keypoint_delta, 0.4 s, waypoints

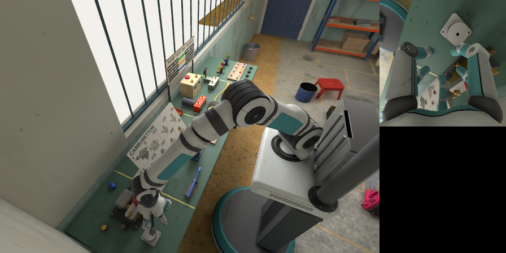R -153 840 285, 1 100 0, -73 0 68, 65, tips 0 -40 146, 38 -12 146, 24 33 147, -24 33 146, -38 -12 146. Base. Camera 935, -1 73 68, 100 1 0

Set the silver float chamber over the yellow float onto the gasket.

R472511464501499495498499505t500500501i500500500m500500500r500500501l500500500
